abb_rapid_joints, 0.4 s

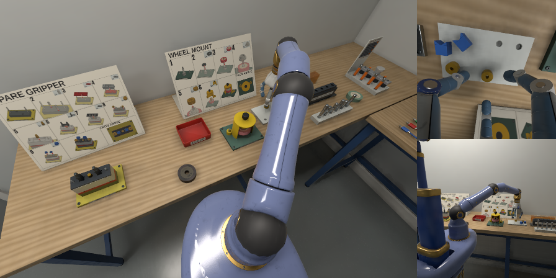R joints 33 57 7 48 -6 76 -107, 597 -318 64, -1 0 -100, 19 98 0, 65, tips 0 -40 147, 35 20 146, -35 20 147. Torso joints 531. Base. Head -14 54. Camera 11 133 666, 57 -14 -81, -24 -97 0
MoveAbsJ [33.2,57.4,6.7,47.5,-6.1,75.6,-106.9], vmax, fine, tool0;
g_MoveTo 65.0;
Set_thumb [0.0,-40.5,146.6];
Set_index [35.4,20.2,146.3];
Set_middle [-35.0,20.0,146.8];
Set_torso [531.4];
Set_base [0.0,0.0,0.0];
Set_head [-14.1,54.0];

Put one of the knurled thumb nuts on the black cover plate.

MoveAbsJ [33.3,57.9,6.6,51.3,-6.1,70.9,-106.1], vmax, fine, tool0;
g_MoveTo 38.1;
Set_thumb [0.0,-26.3,146.7];
Set_index [23.4,13.1,146.4];
Set_middle [-22.3,12.9,146.8];
